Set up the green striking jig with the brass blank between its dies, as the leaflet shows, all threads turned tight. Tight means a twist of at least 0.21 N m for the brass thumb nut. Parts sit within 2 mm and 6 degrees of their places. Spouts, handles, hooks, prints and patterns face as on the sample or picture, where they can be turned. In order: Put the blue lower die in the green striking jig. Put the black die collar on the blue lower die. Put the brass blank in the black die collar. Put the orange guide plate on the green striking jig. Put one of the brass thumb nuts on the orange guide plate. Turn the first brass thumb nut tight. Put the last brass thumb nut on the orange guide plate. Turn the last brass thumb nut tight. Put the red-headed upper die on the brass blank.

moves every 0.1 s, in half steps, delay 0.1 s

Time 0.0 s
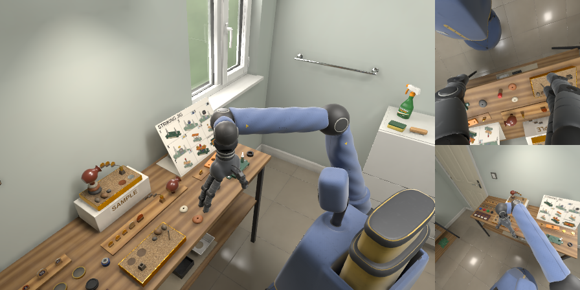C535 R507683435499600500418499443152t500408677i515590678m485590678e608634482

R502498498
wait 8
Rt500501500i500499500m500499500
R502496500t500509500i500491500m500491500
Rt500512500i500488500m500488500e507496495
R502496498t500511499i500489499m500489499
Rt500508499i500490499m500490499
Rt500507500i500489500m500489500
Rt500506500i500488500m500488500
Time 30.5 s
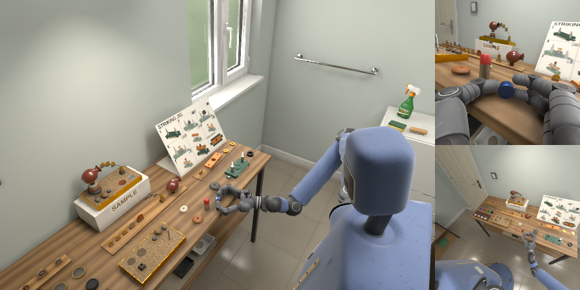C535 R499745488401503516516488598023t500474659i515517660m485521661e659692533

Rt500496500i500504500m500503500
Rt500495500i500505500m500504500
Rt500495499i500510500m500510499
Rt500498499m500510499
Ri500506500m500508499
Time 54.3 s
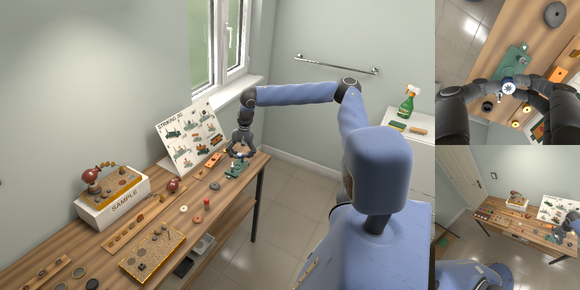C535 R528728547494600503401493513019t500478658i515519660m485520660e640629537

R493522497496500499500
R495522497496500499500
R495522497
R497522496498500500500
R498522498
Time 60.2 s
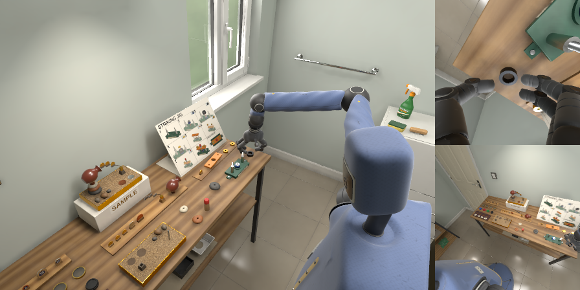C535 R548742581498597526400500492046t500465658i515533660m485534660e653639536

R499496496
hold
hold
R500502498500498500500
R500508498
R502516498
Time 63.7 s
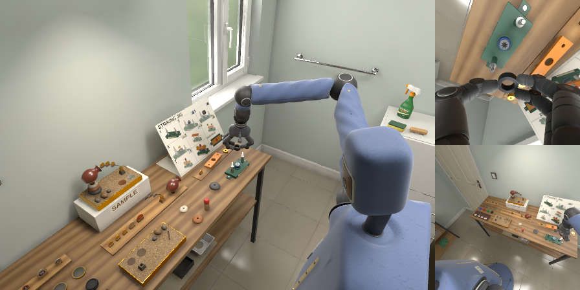C535 R525722560496596527401493510030t500472658i515525661m485524660e634624537

R494514452497506496500e474492502
R502526459499506494500e476500504
R507534466499504494500e478508504
R510538474499502494500e485512505
R511538478499500494500e489514506
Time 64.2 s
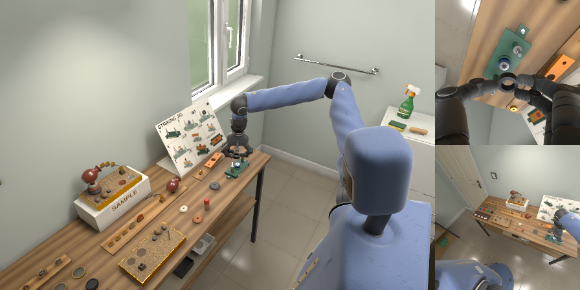C535 R526731550502597526401498514030t500472658i515525661m485524660e628624538

R510532484e493514505
R506524489498500498500
R503512493
hold
hold
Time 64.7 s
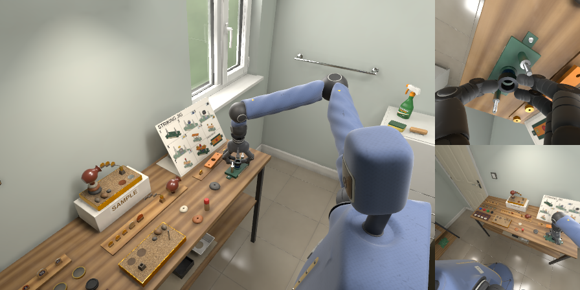C535 R527737548504597525401500514030t500472658i515525661m485524660e626625538

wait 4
R500500498
R498504498
R500506498
R500506498
R500506498
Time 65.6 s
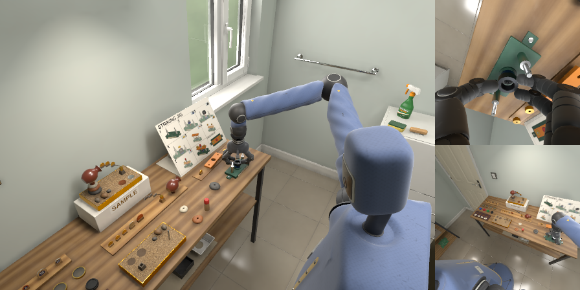C535 R527739548504597525401500514030t500472658i515525661m485524660e626626539

R500504498t500508497i500490495m500493497
Rt500503499i500497498m500498499
Rt500499500i500501500m500501500
Rt500498500i500502500m500502500
Rt500496500i500504500m500504500
Rt500495500i500505500m500505500
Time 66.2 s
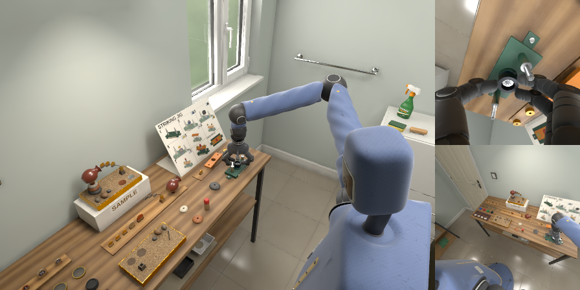C535 R527740548504597525401500514034t500470658i515527661m485526660e626627539

Rt500494501i500506500m500507500
Rt500497501
Rt500499500i500502499
hold
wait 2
R501486496
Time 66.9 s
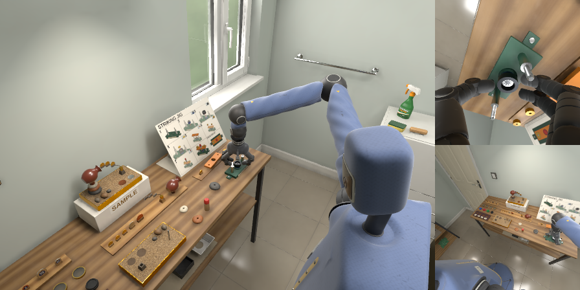C535 R527740548504597525401500514044t500466658i515533660m485533660e626627539

R497476496
R484462499500496502500
R469456499503488504500t500502500i500496500m500495499e493482495
R463458496504466501500t500503500i500495500e501482496
R463464496504442499500t500507500i500495500m500495500e508492497
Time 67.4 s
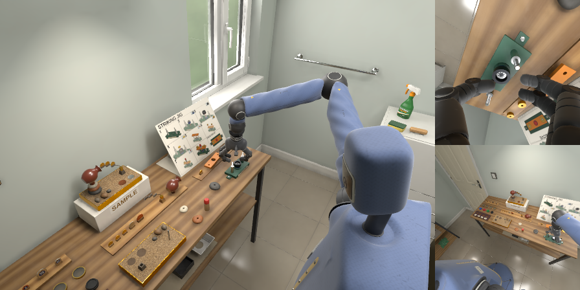C535 R521731548499596526400499502040t500467658i515530660m485530660e625623538

R465468496506432497500t500502500i500499500m500499500e514498498
R469474497507432495500t500505499i500497499m500497499e510500498
R467478495509432492500t500499500i500499500m500499500e504498499
R467480495511432492500t500503499i500496499m500496499e502498500
R469484495511434490500t500501501i500499501m500499501e500498500
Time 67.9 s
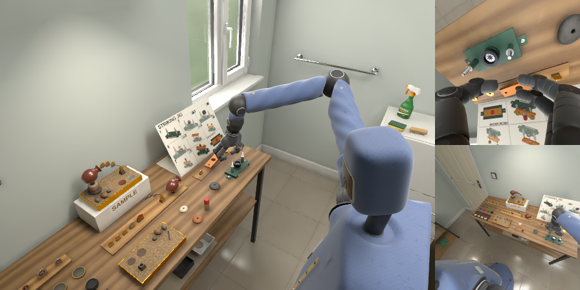C535 R511725548487595528419506441032t500471658i515526660m485526659e626620537

R473486494510434488500t500503499i500497499m500497499e496496499
R472488492512434488500t500499501i500500501m500500501e492496499
R472490492514434486500t500500501i500501500m500501500e488494500
R472492490514432486500t500499501e486492498
R472492490514434486500
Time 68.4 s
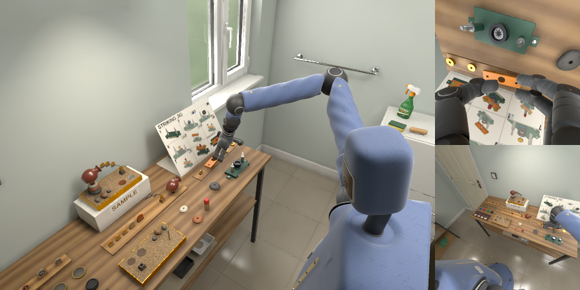C535 R503723547482594529471523407030t500473659i515526660m485526660e622617536

R474494492516434485500
R474496492516434485500
R476498490516434485500
R476498490518434485500e489518506
R476498490518436485500e487518506
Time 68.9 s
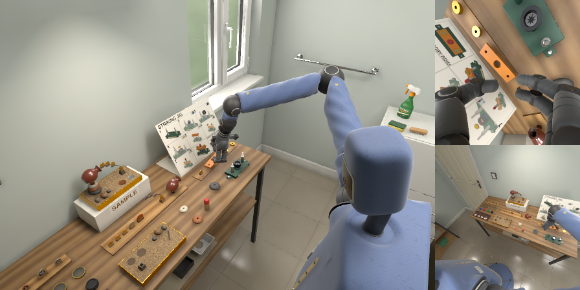C535 R496722545477593530533537413031t500472659i515526660m485526660e619617536

R476500490518436485500e486508502
R476500490520436485500e486502500
R478502489519436483500e489524508
R478504489519436483500e491528509
R478506491522436484500e490514504
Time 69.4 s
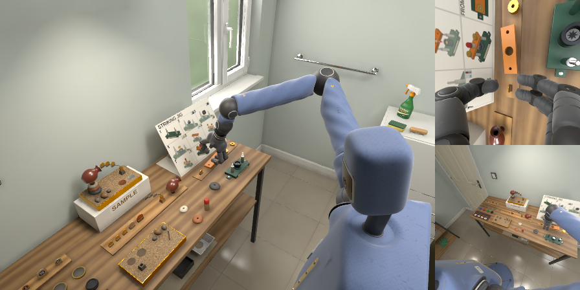C535 R490724543474591531581539456031t500472659i515526660m485526660e614620537

R478502489522436486500e492502499
R478502487524436486500e495518505
R478504489526438486500e498532511
R480508491528440485500
R482508491530440487500
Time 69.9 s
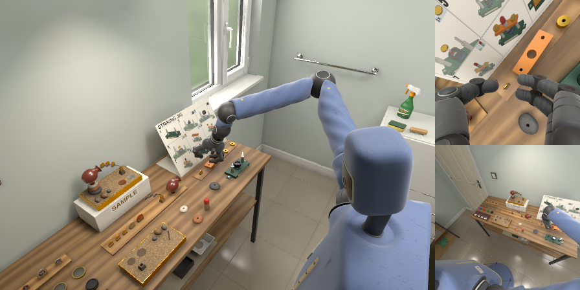C535 R483726541467588535594528517031t500472659i515526660m485526660e612623538

R482508491533440489500
R484510490535440488500e511528508
R484512490537442488500e514542512
R482516491539444490500e512538510
R484520490541446489500e509528507
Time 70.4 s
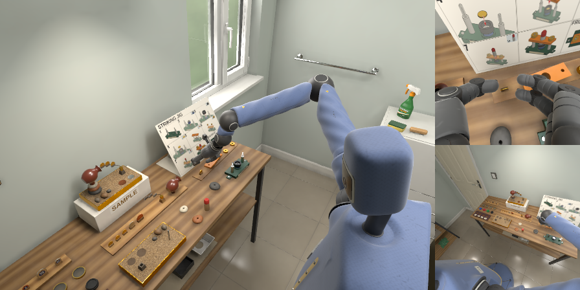C535 R478730540456580542572502570031t500472659i515526660m485526660e612628540

R484524490541448489500e513524506
R487526492539452490500
R493520493531464491500
R499516496519476495500
R499508496510488498500
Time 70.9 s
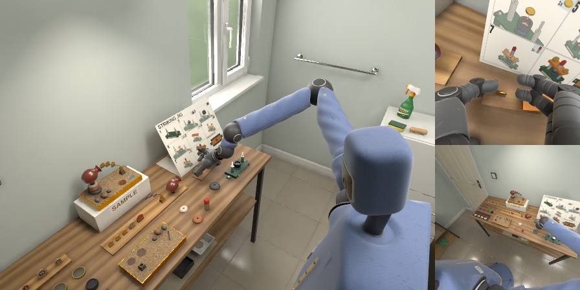C535 R475736539447571547540472587031t500472659i515526660m485526660e614633541

hold
R500496498500500500500
hold
hold
hold
hold
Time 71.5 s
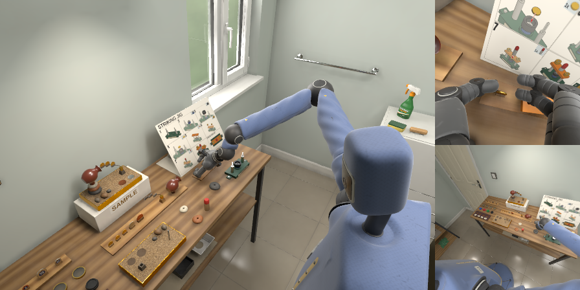C535 R475737539446570547538471588031t500472659i515526660m485526660e614634541

R501502496500496500500
R501510496500494500500
R501522496500492500500
R501528496500492500500t500505500i500496500m500496500
R501526496t500506500i500490500m500490500
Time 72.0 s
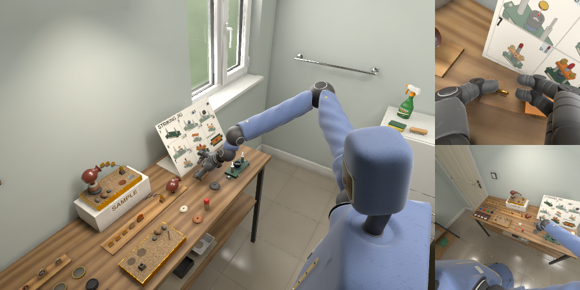C535 R475742538444571544534471590030t500473659i515526660m485525660e617637541

R499516496i500495500m500495500
R499506496t500503500i500495500m500495500
Rt500502500i500497500m500497500
Rt500500498i500498499m500498499
Rt500506496i500494497m500493497
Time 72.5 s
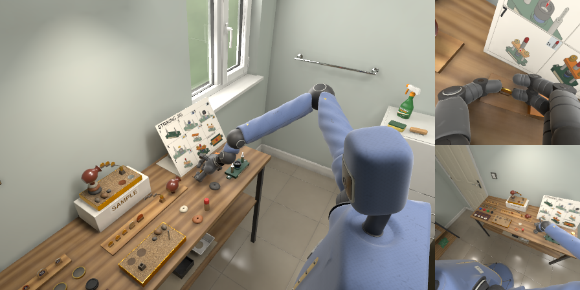C535 R475744538444571543533471590017t500479659i515517660m485519660e617639542

Rt500512492i500490494m500489494
Rt500514492i500489494m500487493
Rt500515493i500490496m500485493
Rt500513494i500495499m500485494
Rt500508498i500499502m500486495
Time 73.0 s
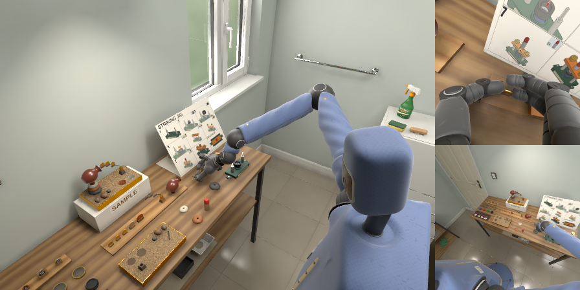C535 R475744538444571543533471590005t500484656i515505653m485519660e616639542

Rt500505499i500503503m500487495
Rt500502499i500505503m500489495
Rt500501500i500506503m500491496
Rt500499501i500505503m500492497
Rt500499501i500504502m500493497
